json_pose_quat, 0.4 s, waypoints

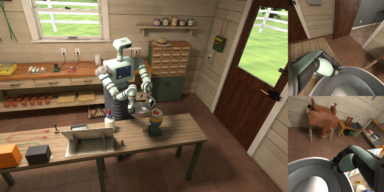R 579 -202 355, 20 29 -93, 32 -92 -22, 0, tips 12 35 104, 17 43 105, 4 45 105. L 602 -31 353, 42 -60 -67, -53 -77 36, 0, tips 11 -33 104, 18 -40 105, 3 -44 106. Base. Camera 1525 -859 1274, -66 53 -54, 60 80 5
{"right": {"position": [0.579, -0.202, 0.355], "rotation": [0.132, -0.972, -0.147, -0.123], "gripper": 0.000, "thumb": [0.012, 0.035, 0.104], "index": [0.017, 0.043, 0.105], "middle": [0.004, 0.045, 0.105]}, "left": {"position": [0.602, -0.031, 0.353], "rotation": [0.269, 0.891, -0.207, 0.301], "gripper": 0.000, "thumb": [0.011, -0.033, 0.104], "index": [0.018, -0.040, 0.105], "middle": [0.003, -0.044, 0.106]}, "base": [0.000, 0.000, 0.000]}

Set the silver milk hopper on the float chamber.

{"right": {"position": [0.603, -0.144, 0.394], "rotation": [0.145, -0.967, -0.180, -0.104], "thumb": [0.018, 0.061, 0.090], "index": [0.016, 0.026, 0.095], "middle": [0.004, 0.037, 0.100]}, "left": {"position": [0.612, 0.028, 0.393], "rotation": [0.260, 0.904, -0.167, 0.294], "thumb": [0.021, -0.063, 0.088], "index": [0.016, -0.025, 0.097], "middle": [0.004, -0.031, 0.098]}}
